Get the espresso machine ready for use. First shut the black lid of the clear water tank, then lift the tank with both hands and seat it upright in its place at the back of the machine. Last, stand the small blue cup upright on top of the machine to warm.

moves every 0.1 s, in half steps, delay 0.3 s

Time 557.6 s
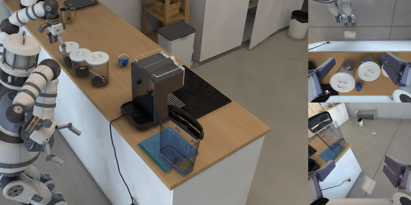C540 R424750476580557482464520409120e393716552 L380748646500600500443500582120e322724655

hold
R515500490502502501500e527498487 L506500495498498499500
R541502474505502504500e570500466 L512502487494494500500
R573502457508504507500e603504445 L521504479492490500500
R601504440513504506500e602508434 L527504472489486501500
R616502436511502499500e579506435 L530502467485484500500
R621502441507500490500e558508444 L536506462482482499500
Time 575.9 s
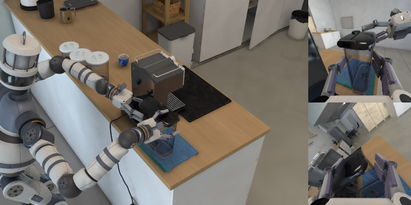C540 R514755516568527568539565435081e423775453 L490765544583515446446500416069e386751613

hold
hold
Re502496501 Le505518512
hold
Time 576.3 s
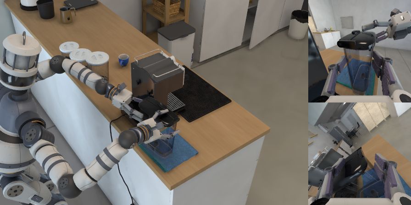C540 R514755516568527568539565435080e423775453 L489765544583515446446500416069e386751613

R502504501499500502492 Le508534515
R499504504 L501500496
R495504509 L504502493
R492500512 L505496489
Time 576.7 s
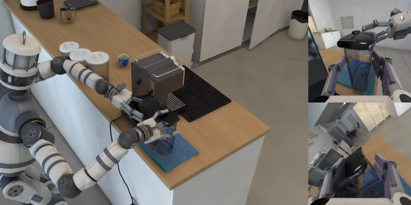C540 R514755516568527568540565435080e423775453 L489765544583516447446500416069e387753614

R492492512499500504500 L505488489
R488476511 L501472488501502498500e497480482
R482456511499500502500 L497454489e494474484
R475442516499502502500 L489440495504504495500e492468493
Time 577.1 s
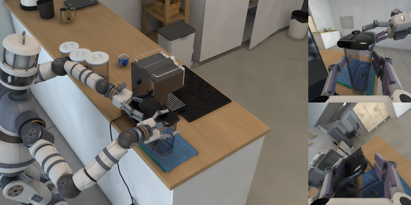C540 R514755516569527567539565434079e423775453 L490764544583516446445499416069e387756615

R467436522499504504500 L485436502501506496500
R456442535501504504500 L477442516502508494500
R448458551501504502500 L467456534502508494500
R440472570501502502500 L460470551504508495500
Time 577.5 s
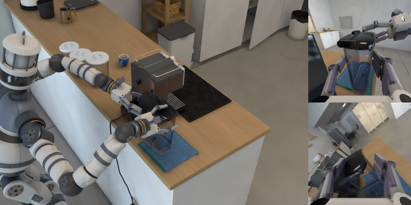C540 R512746516571527566538564433077e424773454 L488756545582516445444498417069e386750615

R436486584501502502500 L454484564504506495500
R433494593499500502500 L450494571504506495500
R433498595499500502500 L450498573504506495500
R436500592499500504500 L453500570503506497500
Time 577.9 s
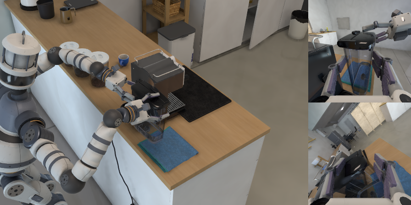C540 R503739525574527562534565432077e426771455 L480748555579516440440498420069e381747626

R441502589501500504500 L458500567503506497500
R451500584 L466500561
R461500578 L474500555504504495500
R472500569501496502500 L485500544
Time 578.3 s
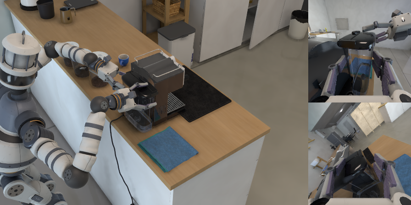C540 R491738541577526558531564430077e428767458 L469748572577515438437498422069e372750645

R481502559 L494500534
R488500549 L500500523
R489500538 L501498513
R490500526 L502498501
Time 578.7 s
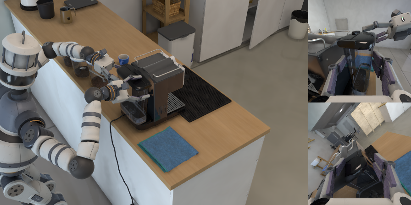C540 R485739554577526558531565430077e433762464 L464748585576515436436499423069e366757656

R491500518 L502498492
hold
hold
L506498487
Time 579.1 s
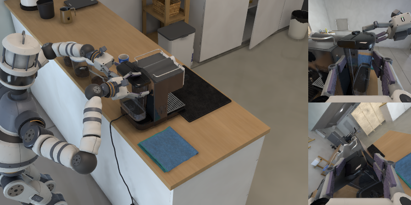C540 R485739559577526558531565430076e436759467 L463749590576515437436499423069e364760658

R494500513499498502500 L508500488
R496502515 L509502490503504497500
R496504515500500500500 L511504491
R496504515 L511504491504504495500
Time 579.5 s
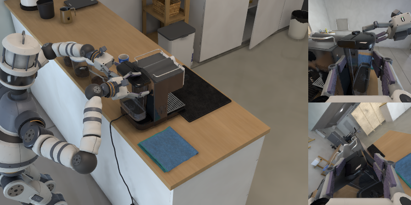C540 R485739559577526558531565430076e436759468 L463749590576515437436499423069e364761658

R497504516 L511504491
R497504516500498500500 L511504491
R496506515 L509506490503502497500
R492508512 L506508487
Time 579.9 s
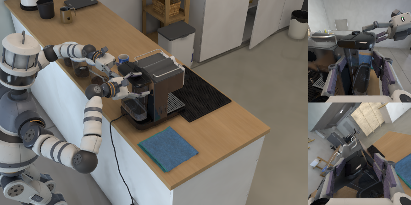C540 R486740560578525557531564430076e436759468 L465750591575513435435500424069e365764658

R492510512 L506510487
R492512512 L506510487503502497500
R492512512 L506510487
R492512512 L506512487
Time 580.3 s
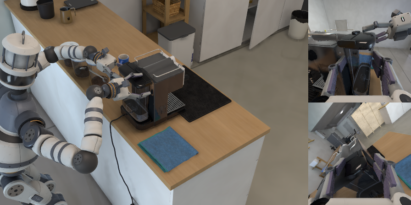C540 R486741560579524557531564429076e436759468 L465752592575513435435500424069e365766658

R492512512 L506510487
R492514512 L506514487
R490514512 L506512487
R490512512 L504510487
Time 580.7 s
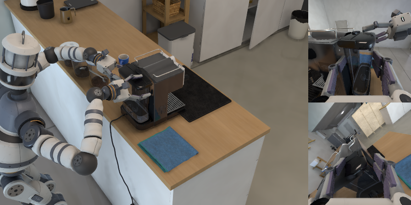C540 R486743560579523557532564430076e436760467 L466754592576512436435502424069e365767658

hold
R500500500500500500500 L500500500500500500500
hold
hold
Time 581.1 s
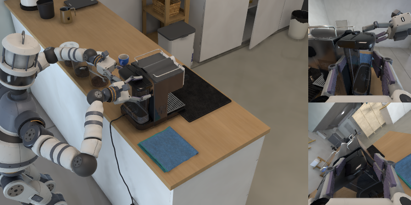C540 R486745560579523557532564430076e436761467 L466755592576512436435502424069e365767659

hold
hold
hold
R500500500500500500510 L500500500500500500510
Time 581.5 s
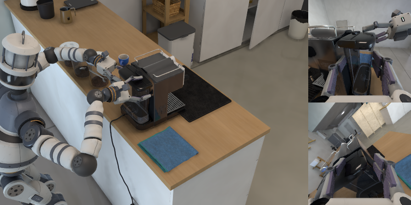C540 R487745560579523557533564430076e436761467 L466755592576512436436502424069e365767659

R500500500500500500506
hold
hold
hold
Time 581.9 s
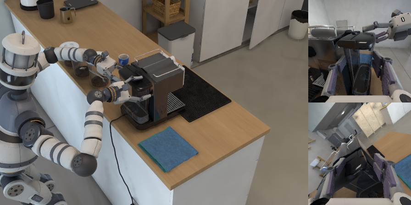C540 R487745560579522557533563430076e436761467 L466755592576512436436502424069e365767659

L504500509500500500491
hold
hold
hold
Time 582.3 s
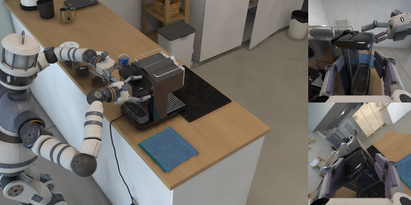C540 R486745560579523557533564430082e436761467 L465755591576513436435502424078e365767659

hold
R501500498500500500512 L500500500500500500510
hold
R501500498500500500518 L500500500500500500513
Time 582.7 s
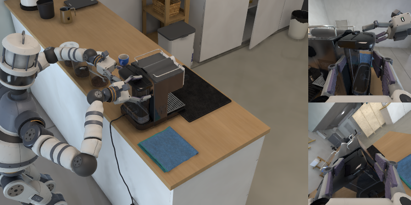C540 R487745560579523557533564430082e436761467 L465755592576513436435502424070e365767659

R497498497 L495498503
R493498496 L491496508
R487498494 L486490527
R478496489 L474486538501498498505
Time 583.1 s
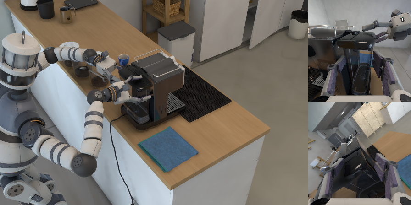C540 R487745560579523557533564430083e436762467 L465755591576513436435502424072e365767659

R464492481500500500500 L467480557502494501500
R456494473 L470484566503490505508
R456492466 L478486577504488509500
R454490466 L480490590505484512508
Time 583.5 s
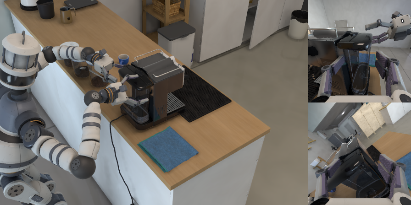C540 R483744558579522557533564430100e434762465 L461754595576513436435502424086e362767661

R458492471 L486494606506480514500
R469494478 L491498612508478517505
R483496487 L495502611506480516500
R493498494 L497504612506482514500
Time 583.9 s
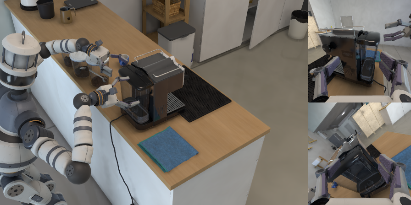C540 R474743551579522557533564430100e431764461 L457751612580520444443500418103e353764666

L500508615505484512500
R500500500 L503510613505486510500
L505516612504488509500
L508518610502490507500
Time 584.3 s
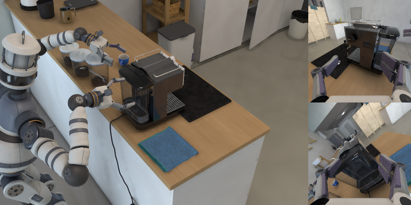C540 R470742549579523557533564430100e429765459 L456752634584530456454498411109e346762669

L509520613502490507500
L511520612503490505500
L506522608505490506500
L502528602504488507500
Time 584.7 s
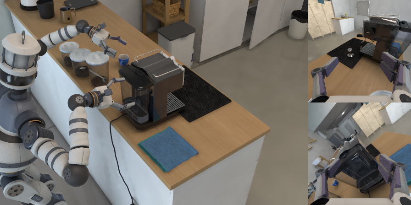C540 R470742548579523557533564430100e429765459 L456755657585536462461497408109e346762669

L494542594505484512500
L484554583506478514500
L475566572508476517500
L468568559509474519500
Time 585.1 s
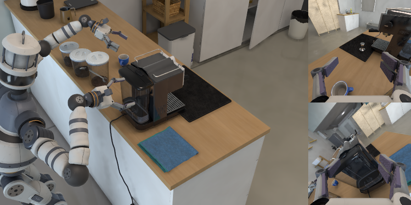C540 R470742549579523557533564430100e429765459 L457760678586540468467497406109e352762666

L470562545508478517500
L477548531505484512500
L486528519502490507500
L494512507501496504500
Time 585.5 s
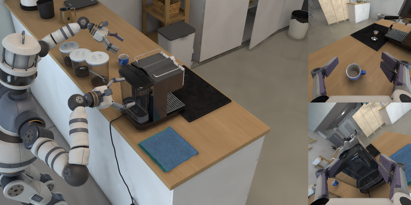C540 R470742549579523557533564430100e429765459 L452771691585550483481499402109e349764669

L498502501
hold
hold
hold
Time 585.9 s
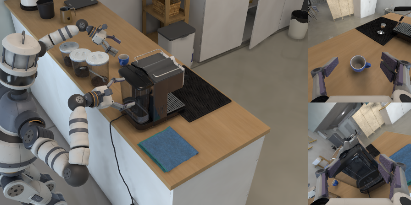C540 R470742549579523557533564430100e429765459 L449778696582556491489500401109e344765671

Le496482499
Le492470498
Le493464496
Le495466494
Le498466493
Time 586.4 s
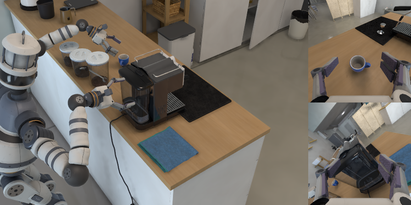C540 R470742549579523557533564430100e429765459 L449778695582556490488500401109e344764670

Le498466491
Le501466490
Le501466488
Le503470488
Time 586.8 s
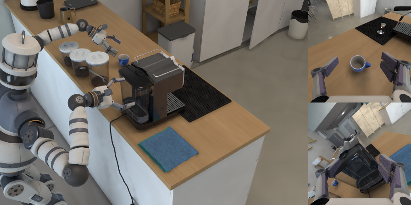C540 R470742549579523557533564430100e429765459 L449778695582556490488500401109e343757669

hold
hold
L500500500
hold
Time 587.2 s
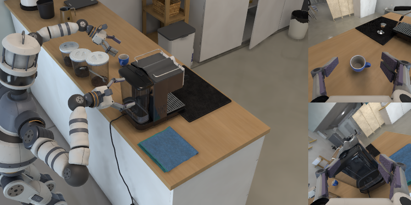C540 R470742549579523557532564430100e429765459 L449778695582556490488500401109e343750667

hold
L502512499
L507524498
L510542495
L515552492500500500497
L517554492e508534509
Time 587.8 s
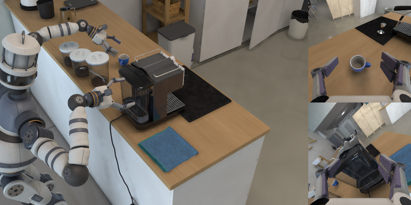C540 R470742548579523557533564430100e429765459 L449779695582556490488500401109e343750667

L518550495500500500493e510540507
L518540497e513536504
L518530497500500500489e516528501
L515520498e515522498
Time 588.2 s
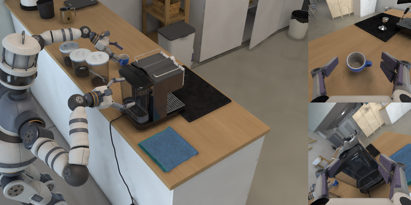C540 R470742549579523557532564430100e429765459 L452789694582556490488500401109e345755668

L511514499e509516498
hold
L502504499
hold
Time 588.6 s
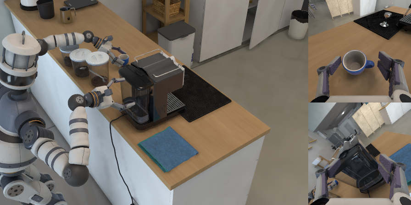C540 R470742549579523557532564430100e429765459 L456795693582556490488500401097e348761668

L500500500500500500488
hold
hold
hold
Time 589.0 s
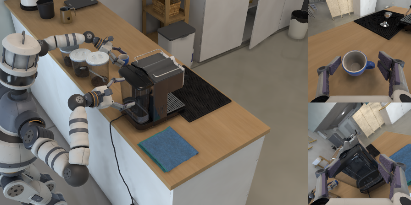C540 R470742549579523557533564430100e429765459 L456795693582556490488500401097e349762668

hold
hold
L500500500500500500490
hold
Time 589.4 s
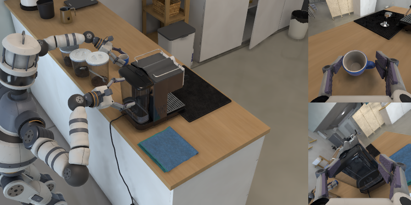C540 R470742549579523557533564430100e429765459 L456795693582556490488500401085e349762668

hold
hold
hold
L500502500500500500504
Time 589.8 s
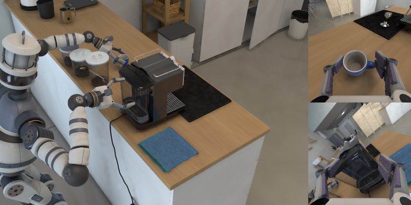C540 R470742549579523557533564430100e429765459 L456795693582556490488500401082e349762668

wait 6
R498490499 L501488498502500499500
R493470496502500499500e490474493 L499462498503500497500e495494494
R490448493503500497500e479450486 L498434499e501484482
R492440493503500497500e471436483 L496428501501498496500e511474468
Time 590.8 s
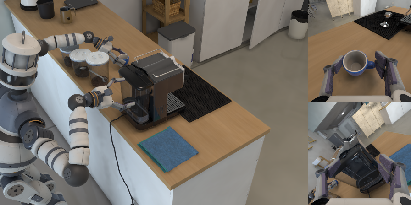C540 R470742548579523557533564430100e429765459 L456795693582556490488500401082e348762668

R500462500e473438486 L499466498e528482452
R508486507497500503500e478450489 L504492501499500502500e540494447
R514512508496500505500e488472497 L503526503496500505500e541510458
L503538503e526518483
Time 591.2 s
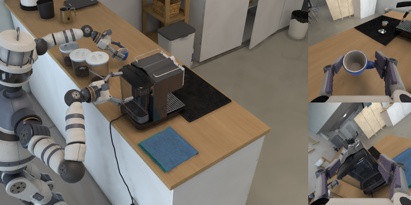C540 R468732547579519558534564432100e426757457 L455784693583554491488502401082e349758665

R505512504 L505512504499498502500e508506500
R498498499500500500500 Le499496502
hold
hold
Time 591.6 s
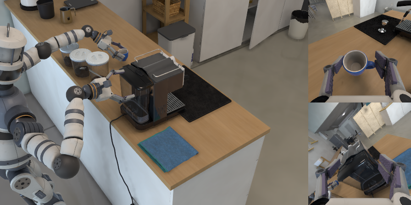C540 R471732549579522558532564431100e423750456 L456786693582556490488500401082e356760657

L498490499
L495476494
L496456484
L498442472
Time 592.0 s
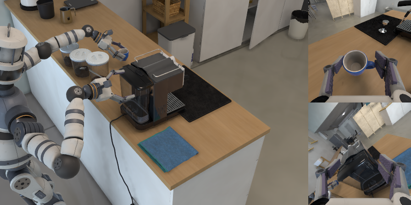C540 R471732548579522557532564431100e423750456 L456785693582556491489500401082e356759657

L503432455501500498500
L508424438499500498500
L513420427499500498500
L517418420499500498500
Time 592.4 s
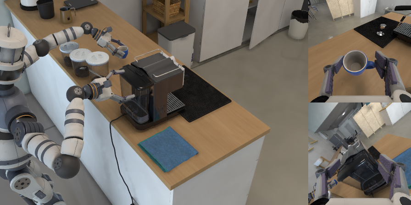C540 R470732549579522558532564431100e423750456 L456778690582556491489500401082e352755659

L517420420499500496500
L518422418
L518420416499500496500
L518420416
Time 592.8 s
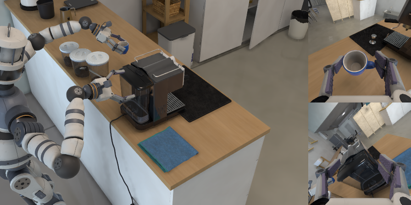C540 R471732549579522558532564431100e423750456 L458762677583555492490500401082e348746660

L518422418501498496500
L518422418501498496500
L518422418499498496500
L518422416499498496500
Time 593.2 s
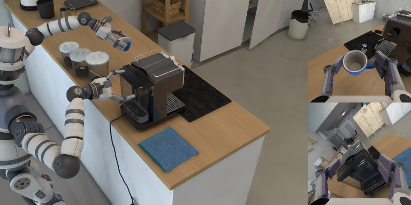C540 R471732549579522557532564431100e423750456 L462747660585553492490500400082e349737655

L516422415499498496500
L516422415499498496500
L518426416500498494500
L520436416
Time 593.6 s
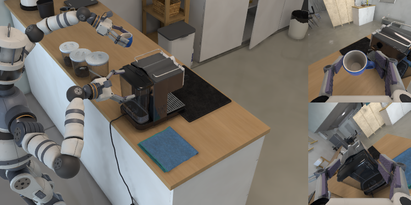C540 R470732549579522557532564430100e423750456 L466731643586551493492500400082e354727646

L523454415501498496500
L526472410499498496500
L531492409500498494500
L534510412500500494500
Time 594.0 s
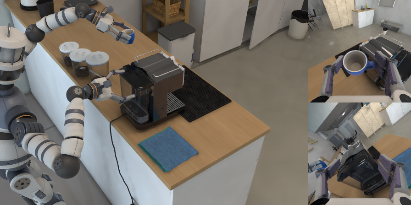C540 R470732549579522557532564430100e423750456 L469717626587549494494500400082e359720632

L539520424500500492500
L543520439500500492500
L541520460498500491500
L540520478498500491500
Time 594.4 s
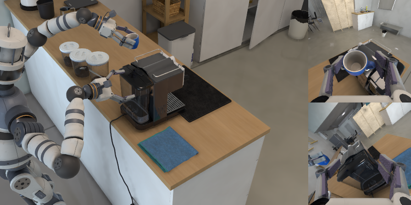C540 R470732548579523557532564430100e423750456 L475714608589546495495500400082e365719620

L533520493500500492500
L523522498501500496500
L515524500500500500500
L508524500501500504500
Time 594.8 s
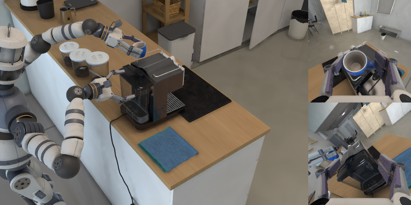C540 R470732548579523557532564430100e423750456 L483719598591541495495500400082e371723612

L506522502500500506500
L504518501500498506500
L502516499501498504500
L502514499501500504500
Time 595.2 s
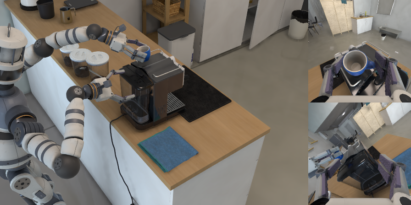C540 R470732548579522557532564431100e423750456 L487723598591540495495500400082e373726610

L500510500
L500506500499500502500
L500502500
hold
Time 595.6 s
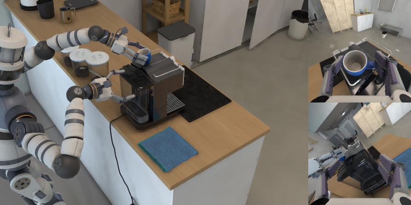C540 R470732548579522558532564431100e423750456 L488727598590544496495500400082e375728608

hold
hold
L502502501500500500509
L504502499501500498510
